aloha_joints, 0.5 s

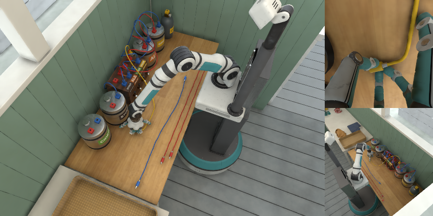R joints -45 50 93 -3 31 -74, 486 415 15, 9 5 -99, -52 86 0, 13, tips 0 -13 142, 99 -32 140, 9 13 143, -8 12 143, -95 -31 143. Torso joints 667. Base. Camera 66 958 1395, 20 -47 -86, -92 -38 0
[-0.782, 0.879, 1.627, -0.052, 0.537, -1.288, 0.08, 0.000, -0.013, 0.142, 0.099, -0.032, 0.140, 0.009, 0.013, 0.143, -0.008, 0.012, 0.143, -0.095, -0.031, 0.143, 0.667, 0.000, 0.000, 0.000]

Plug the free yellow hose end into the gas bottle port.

[-0.782, 0.878, 1.633, -0.052, 0.522, -1.288, 0.00, 0.000, 0.012, 0.122, 0.092, -0.030, 0.144, -0.006, -0.008, 0.126, 0.006, -0.010, 0.124, -0.103, -0.034, 0.137, 0.667, 0.000, 0.000, 0.000]
